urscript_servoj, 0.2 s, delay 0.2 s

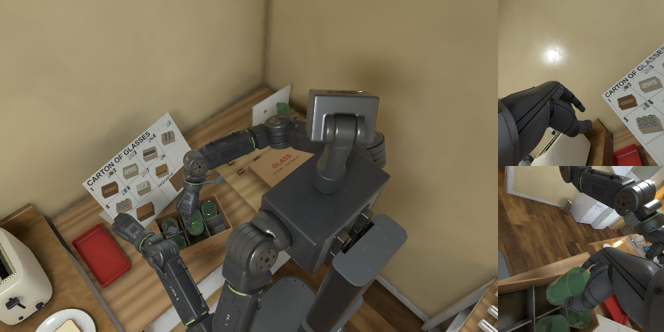R joints 66 -2 -85 76 92 -63 -48, 384 189 1078, 0 0 -100, -48 88 0, 35, tips 12 5 104, 13 69 106, 6 37 53, -9 35 48, -18 35 43. L joints -23 31 16 130 -3 -33 37, 473 378 1157, 69 14 -71, -69 -15 -71, 9, tips 13 -24 104, 13 -55 105, 6 -37 62, -9 -34 56, -18 -33 50. Torso joints 932. Base. Camera -174 449 2173, 44 -40 -81, -67 -74 0
servoj([1.1448, -0.0351, -1.4773, 1.3320, 1.5992, -1.1009, -0.8437]) # right
rq_move(143) # right
set_thumb([0.012, 0.005, 0.104]) # right
set_index([0.013, 0.069, 0.106]) # right
set_middle([0.006, 0.037, 0.053]) # right
set_ring([-0.009, 0.035, 0.048]) # right
set_little([-0.018, 0.035, 0.043]) # right
servoj([-0.3938, 0.5385, 0.2836, 2.2618, -0.0437, -0.5815, 0.6465]) # left
rq_move(227) # left
set_thumb([0.013, -0.024, 0.104]) # left
set_index([0.013, -0.055, 0.105]) # left
set_middle([0.006, -0.037, 0.062]) # left
set_ring([-0.009, -0.034, 0.056]) # left
set_little([-0.018, -0.033, 0.050]) # left
set_torso([0.932])
set_base([0.000, 0.000, 0.0000])

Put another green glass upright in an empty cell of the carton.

servoj([1.0778, -0.0378, -1.5126, 1.2987, 1.5504, -1.0423, -0.8965]) # right
rq_move(191) # right
set_thumb([0.014, 0.019, 0.104]) # right
set_index([0.014, 0.055, 0.103]) # right
set_ring([-0.009, 0.035, 0.047]) # right
set_little([-0.018, 0.034, 0.044]) # right
set_middle([0.005, -0.037, 0.063]) # left
set_ring([-0.009, -0.033, 0.056]) # left
set_little([-0.018, -0.033, 0.049]) # left
set_base([0.000, 0.000, -0.0002])
